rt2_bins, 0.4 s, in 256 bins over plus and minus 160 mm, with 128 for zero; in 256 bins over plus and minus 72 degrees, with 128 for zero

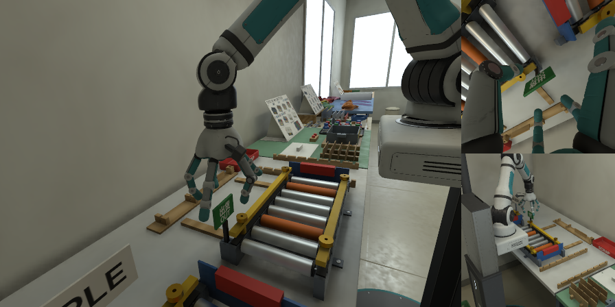R 457 368 181, 2 3 -100, 100 -1 2, 89, tips 0 -53 146, 112 -36 129, 31 43 146, -31 43 147, -111 -36 131. Base. Camera 191 740 421, 51 -80 -31, -85 -51 -8

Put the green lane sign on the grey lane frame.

0 105 111 163 126 130 128 110 128 128 128 128 128 128 128 128 128 128 128 128 128 128 128 128 128 128
